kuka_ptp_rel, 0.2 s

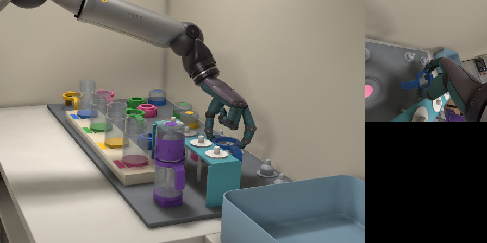R joints 16 55 5 53 -43 51 46, 723 -249 898, -17 -18 -97, 73 -68 0, 54, tips 16 12 124, 23 81 125, 6 81 125, -10 40 60, -21 39 54. Torso joints 599. Base. Camera 102 -1340 1315, 41 87 -29, 91 -41 4

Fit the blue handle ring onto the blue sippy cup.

PTP_REL {A1 -0.99, A2 -4.31, A3 1.57, A4 1.51, A5 -0.38, A6 3.81, A7 0.26}
GRIP(39.4)
SET_ring({ring_x 0.1, ring_y 0.4, ring_z -1.5})
SET_little({little_x -0.2, little_y 0.6, little_z -0.9})
